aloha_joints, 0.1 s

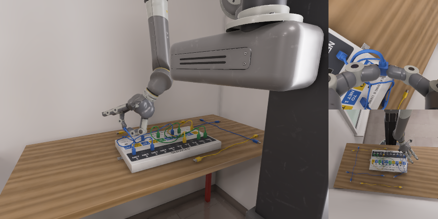R joints -8 53 -3 132 -27 -49 26, 508 161 141, 40 45 -80, 71 40 58, 8, tips 0 -17 156, 30 107 171, 0 15 160, -30 107 171. Torso joints 971. Base. Camera -217 405 404, 83 -50 -23, -52 -85 -1
[-0.148, 0.928, -0.044, 2.298, -0.476, -0.853, 0.454, 0.05, 0.000, -0.017, 0.156, 0.030, 0.107, 0.171, 0.000, 0.015, 0.160, -0.030, 0.107, 0.171, 0.971, 0.000, 0.000, 0.000]

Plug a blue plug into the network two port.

[-0.086, 0.949, 0.019, 2.355, -0.277, -0.926, 0.530, 0.00, 0.000, -0.002, 0.148, 0.030, 0.108, 0.171, 0.000, -0.013, 0.140, -0.030, 0.108, 0.171, 0.971, 0.000, 0.000, 0.000]
